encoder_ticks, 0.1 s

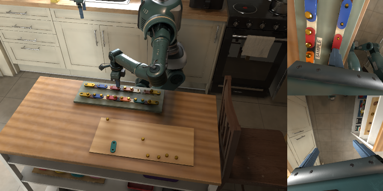R joints 112 33 -99 79 -73 97 -135, 523 -187 269, 0 0 -100, 0 100 0, 110. L joints 41 83 -57 136 -106 83 40, 293 314 58, 1 1 -100, -21 -98 -1, 0. Torso joints 385. Base. Camera 192 1400 1043, -3 -71 -71, -100 5 0
3317,2427,923,2947,1218,3146,515,110,2512,2994,1403,3592,845,2992,2503,0,385,0,0,2048

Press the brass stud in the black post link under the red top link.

3318,2419,923,2936,1219,3150,512,110,2500,2987,1390,3579,831,2977,2499,0,383,0,0,2048
